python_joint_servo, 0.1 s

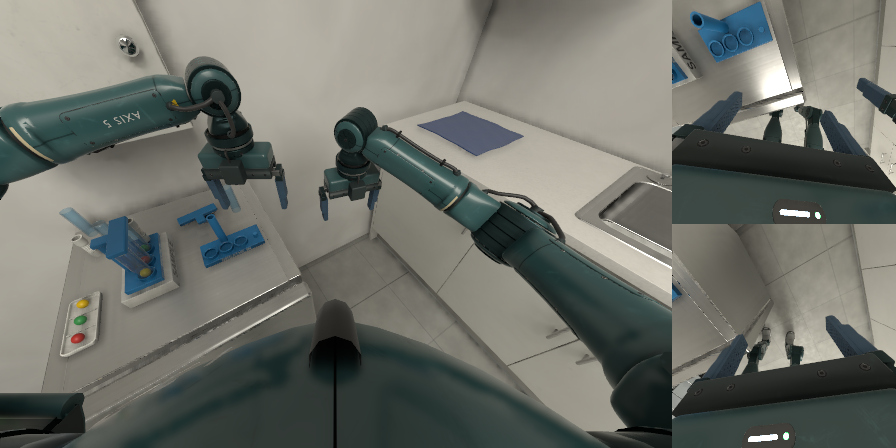R joints 65 11 -60 82 58 -106 40, 513 -33 1005, 8 2 -100, 30 -95 1, 110. L joints 94 42 -85 103 -86 96 -118, 452 165 1085, 0 0 -100, 0 -100 0, 110. Torso joints 466. Base. Head 0 48. Camera 110 0 1393, 67 0 -74, 0 -100 0
right.servo_j([1.143, 0.199, -1.042, 1.434, 1.006, -1.849, 0.707])
right.gripper.move(0.110)
left.servo_j([1.633, 0.726, -1.487, 1.805, -1.496, 1.682, -2.056])
left.gripper.move(0.110)
torso.move(0.466)
base.move(0.000, 0.000, 0.000)
head.move(-0.003, 0.830)

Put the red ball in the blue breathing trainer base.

right.servo_j([1.143, 0.198, -1.042, 1.436, 1.006, -1.851, 0.710])
left.servo_j([1.633, 0.730, -1.486, 1.810, -1.495, 1.681, -2.055])
base.move(-0.014, 0.013, -0.037)
